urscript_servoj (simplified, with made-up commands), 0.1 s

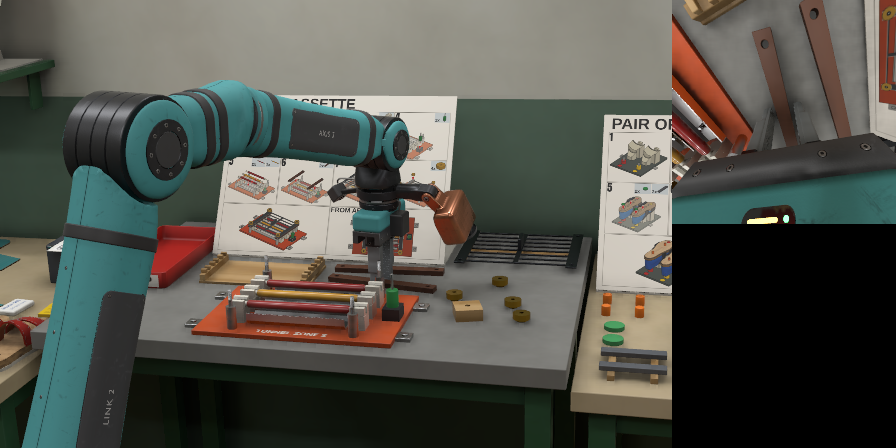R joints 0 17 89 0 74 82, 819 6 14, 0 0 -100, 99 15 0, 29. Camera -598 -880 598, 79 54 -28, 55 -83 -4
servoj([-0.0080, 0.2898, 1.5558, 0.0011, 1.2873, 1.4314])
rq_move(189)

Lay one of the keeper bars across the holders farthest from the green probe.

rq_move(255)
